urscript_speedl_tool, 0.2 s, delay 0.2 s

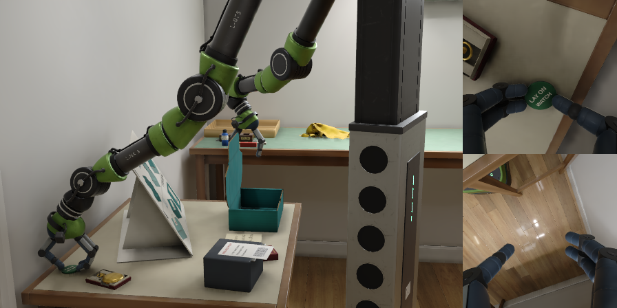R 48 453 1986, 0 100 0, -86 0 51, 74, tips 0 -46 145, 12 45 147, -12 45 147. L -408 579 1280, 2 100 1, -100 2 0, 31, tips 0 24 128, 12 -24 130, -12 -24 130. Base. Camera 583, -1 23 97, 100 2 0

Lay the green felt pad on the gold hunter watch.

speedl(in_tool([0.000, 0.000, 0.000, 0.00, 0.00, 0.00]), a=5) # right
rq_move(105) # right
set_thumb([0.000, 0.000, 0.000]) # right
set_index([0.000, 0.000, 0.000]) # right
set_middle([0.000, 0.000, 0.000]) # right
speedl(in_tool([0.004, -0.010, -0.113, 0.03, -0.02, -0.09]), a=5) # left
rq_move(222) # left
set_thumb([0.000, -0.005, -0.002]) # left
set_index([0.000, 0.000, 0.000]) # left
set_middle([0.000, 0.000, 0.000]) # left
set_base([0.000, 0.000, 0.00])
